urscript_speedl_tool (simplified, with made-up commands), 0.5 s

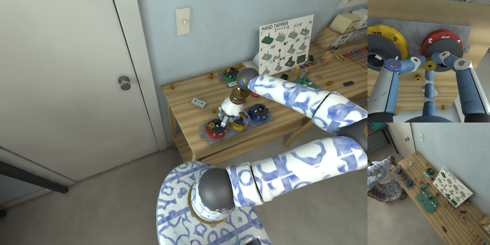R 195 599 429, -10 100 1, -99 -10 4, 17, tips 0 -14 144, 16 4 145, -15 11 146. Base. Head -22 55. Camera 675, 0 82 57, 100 0 0

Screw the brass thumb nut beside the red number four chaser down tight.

speedl(in_tool([0.000, 0.000, -0.007, 0.00, 0.00, -0.03]), a=5)
rq_move(220)
set_thumb([-0.002, -0.049, 0.028])
set_index([0.084, 0.004, 0.056])
set_middle([-0.061, 0.059, 0.059])
set_base([0.000, 0.000, 0.000])
set_head([0.00, 0.00])
